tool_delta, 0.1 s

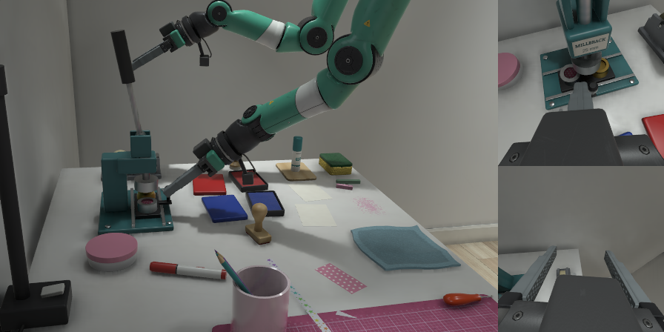R -272 209 1224, -84 54 -4, -4 0 100, 80. L -150 432 970, -76 65 -2, -3 0 100, 0. Base. Camera 491, 2 35 93, 100 -5 0

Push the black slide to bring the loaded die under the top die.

R500500500 L503524503500500500501 B500500500
